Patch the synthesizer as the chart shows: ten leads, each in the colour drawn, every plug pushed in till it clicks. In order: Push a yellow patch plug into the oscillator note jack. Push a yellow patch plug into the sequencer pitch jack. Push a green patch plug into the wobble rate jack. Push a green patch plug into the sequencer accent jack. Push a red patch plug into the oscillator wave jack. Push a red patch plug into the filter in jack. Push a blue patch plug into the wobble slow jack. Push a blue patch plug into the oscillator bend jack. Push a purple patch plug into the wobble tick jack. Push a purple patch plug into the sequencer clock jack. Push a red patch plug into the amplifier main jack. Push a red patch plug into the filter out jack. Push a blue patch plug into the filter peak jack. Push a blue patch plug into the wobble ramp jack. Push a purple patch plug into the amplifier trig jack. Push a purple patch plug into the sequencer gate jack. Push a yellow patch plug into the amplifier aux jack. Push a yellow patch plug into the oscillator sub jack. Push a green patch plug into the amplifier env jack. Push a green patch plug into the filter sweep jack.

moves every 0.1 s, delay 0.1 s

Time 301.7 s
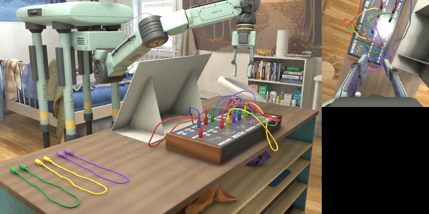C513 R575535548493598480407501536041e493499549

hold
hold
hold
hold
hold
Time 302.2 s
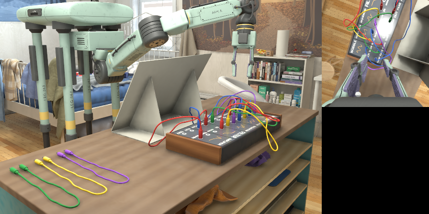C513 R575536548493598480407501536041e493499549

hold
R501494500505498496500
R499487498511496492476
R490480490516493488500
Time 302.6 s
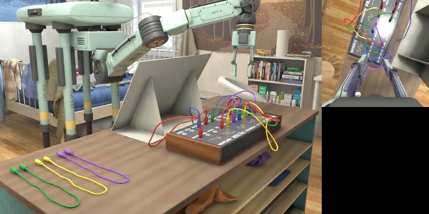C513 R575535548495598482406502535041e492499548

R479478480516490488500
R465484466510488492500e453504470
R455494455503486497500e451503474
R450501451499486500500e452504478
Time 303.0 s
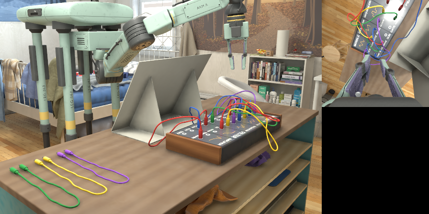C513 R567527540511599501403510524022e477500537

R448502450497486501500e454506481
R448501450497486501500e457508484
R449501451497486502500e460507488
R449501450497487502500e462507491
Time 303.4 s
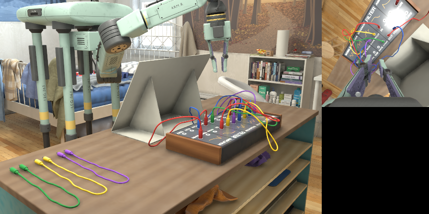C513 R547527520511599500401511504017e458503529

R450501451497487501500e464506493
R449501450497486501500e465507495
R449501450497486502500e469506497
R448502450496486502500e471506498
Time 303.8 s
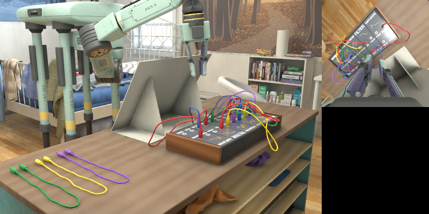C513 R526528500510599499402510484017e442506526

R448502451496486501500e473506499
R446505454497486501500e472507500
R443508458498486502500e471509501
R440513465498486502500e468510501
